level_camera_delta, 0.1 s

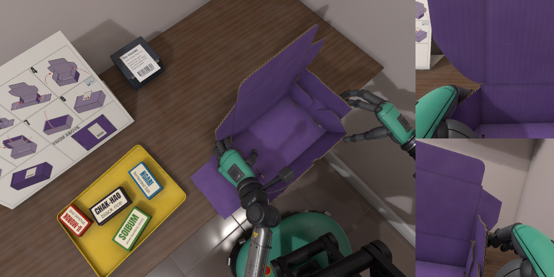R 341 589 239, -65 70 30, -28 -58 76, 96, tips 16 -12 123, 21 96 126, 4 106 125, -12 107 121, -29 104 102. L 71 669 188, 21 75 63, 80 23 -55, 76, tips 27 -5 126, 21 -97 126, 4 -95 125, -12 -91 122, -27 -91 108. Base. Camera 1449, -3 95 31, 100 3 0

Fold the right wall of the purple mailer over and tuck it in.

R486501515500499498500t500499500i501500500m500500500r500501500l500499500 L501513501499498503508t488508499i500501500m500500500r500500500l500499499 B500500500
